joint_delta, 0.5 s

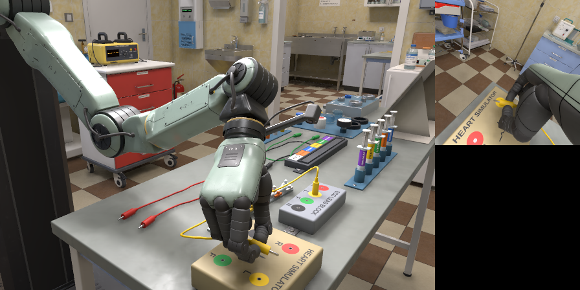R joints -12 44 75 -39 -99 78, 799 24 64, 25 3 -97, 26 -96 4, 0, tips 22 42 128, 25 67 130, 8 54 76, -13 52 68. Torso joints 498. Base. Camera 1053 -318 375, -66 68 -33, 72 70 1

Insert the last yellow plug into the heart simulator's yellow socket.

R488516517446526234500t501507498i501493496m500500500r500500500 B500500500
